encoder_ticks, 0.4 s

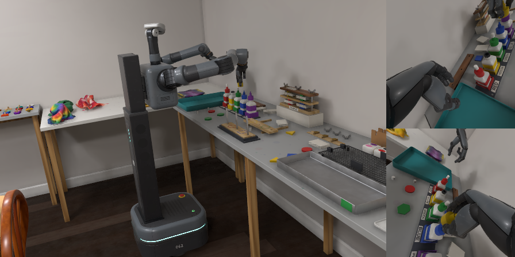R joints 88 59 -72 102 104 -54 -7, 589 -18 214, 0 0 -100, 38 93 0, 28, tips 17 24 124, 25 68 125, 6 68 124, -13 42 56. L joints 44 86 -29 102 97 -65 -3, 604 353 235, 0 0 -100, -86 50 -1, 44, tips 17 -17 123, 26 -77 125, 6 -77 124, -13 -40 67. Torso joints 588. Base. Camera -482 -2172 669, 30 91 -29, 93 -34 -10
3049,2715,1224,3212,3237,1429,1968,28,17,24,124,25,68,125,6,68,124,-13,42,56,2554,3031,1723,3213,3148,1304,2016,44,17,-17,123,26,-77,125,6,-77,124,-13,-40,67,588,0,0,2048

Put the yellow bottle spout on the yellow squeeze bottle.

3099,2505,1209,3034,3222,1425,1955,14,18,34,122,25,63,124,6,63,123,-13,42,56,2558,3027,1721,3213,3145,1302,2019,44,17,-17,123,26,-77,125,6,-77,124,-13,-40,66,587,0,0,2048
